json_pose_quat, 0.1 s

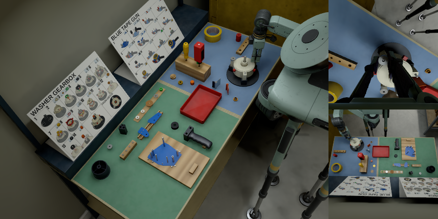R 431 -271 101, 1 1 -100, -48 88 0, 23. Base. Camera 40 950 1343, 40 -45 -80, -82 -56 -10
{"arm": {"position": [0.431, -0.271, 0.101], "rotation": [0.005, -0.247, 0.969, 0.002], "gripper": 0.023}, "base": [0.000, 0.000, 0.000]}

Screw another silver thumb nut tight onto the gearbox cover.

{"arm": {"position": [0.430, -0.270, 0.101], "rotation": [0.005, -0.451, 0.892, 0.003], "gripper": 0.038}}
